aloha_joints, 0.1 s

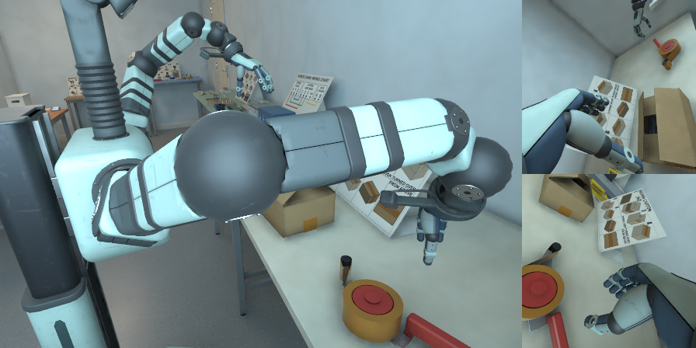R joints 154 58 22 83 43 -46 -101, 503 -399 970, 0 1 -100, 69 73 1, 48, tips 13 9 105, 18 69 106, 3 70 105, -10 70 102. L joints 159 50 63 98 60 -44 -72, 443 191 1161, 8 -9 -99, -63 76 -12, 81, tips 13 10 103, 18 -90 104, 3 -90 105, -11 -90 102. Torso joints 623. Base. Camera 102 -691 1282, 34 86 -38, 92 -39 -5
[2.772, 0.879, 1.105, 1.706, 1.053, -0.763, -1.260, 1.00, 0.013, 0.010, 0.103, 0.018, -0.090, 0.104, 0.003, -0.090, 0.105, -0.011, -0.090, 0.102, 2.693, 1.013, 0.380, 1.457, 0.743, -0.806, -1.767, 0.60, 0.013, 0.009, 0.105, 0.018, 0.069, 0.106, 0.003, 0.070, 0.105, -0.010, 0.070, 0.102, 0.623, 0.000, 0.000, 0.000]

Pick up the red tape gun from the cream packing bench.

[2.773, 0.880, 1.104, 1.706, 1.054, -0.763, -1.260, 1.00, 0.013, 0.010, 0.103, 0.018, -0.089, 0.104, 0.003, -0.089, 0.105, -0.011, -0.090, 0.102, 2.680, 1.018, 0.323, 1.379, 0.729, -0.860, -1.841, 0.59, 0.013, 0.009, 0.105, 0.018, 0.069, 0.106, 0.003, 0.070, 0.105, -0.010, 0.069, 0.102, 0.623, 0.000, 0.000, 0.000]
